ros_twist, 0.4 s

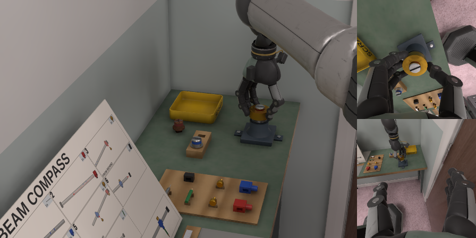R 464 -297 296, 65 58 -50, 68 -74 2, 126, tips 0 -75 145, 23 74 147, 0 74 147, -23 74 147. L 653 54 78, 0 1 -100, -95 -30 0, 45, tips 0 29 144, 23 -26 146, 0 -34 147, -23 -23 146. Base. Camera -457 796 778, 80 -37 -48, -43 -90 -2

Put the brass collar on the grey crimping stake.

right_twist: {linear: {x: 0.000, y: 0.000, z: 0.000}, angular: {x: 0.00, y: 0.00, z: 0.00}}
right_gripper: {position: 0.126}
right_thumb: {thumb_x: 0.000, thumb_y: 0.000, thumb_z: 0.000}
right_index: {index_x: 0.000, index_y: 0.000, index_z: 0.000}
right_middle: {middle_x: 0.000, middle_y: 0.000, middle_z: 0.000}
right_ring: {ring_x: 0.000, ring_y: 0.000, ring_z: 0.000}
left_twist: {linear: {x: 0.000, y: 0.004, z: -0.002}, angular: {x: 0.01, y: 0.02, z: -1.04}}
left_gripper: {position: 0.030}
left_thumb: {thumb_x: 0.000, thumb_y: 0.000, thumb_z: 0.000}
left_index: {index_x: 0.000, index_y: 0.000, index_z: 0.000}
left_middle: {middle_x: 0.000, middle_y: 0.000, middle_z: 0.000}
left_ring: {ring_x: 0.000, ring_y: 0.000, ring_z: 0.000}
cmd_vel: {linear: {x: 0.000, y: 0.000}, angular: {z: 0.000}}
